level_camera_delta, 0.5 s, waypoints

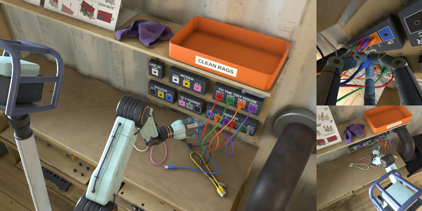R 198 1152 1044, 93 9 35, -8 -89 45, 7, tips 0 -13 146, 8 4 145, -10 7 146. Base. Camera 1298, 0 70 72, 100 0 0

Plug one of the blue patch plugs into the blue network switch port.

R530504548502503501493t500510495i491494494m512490492 B500500500
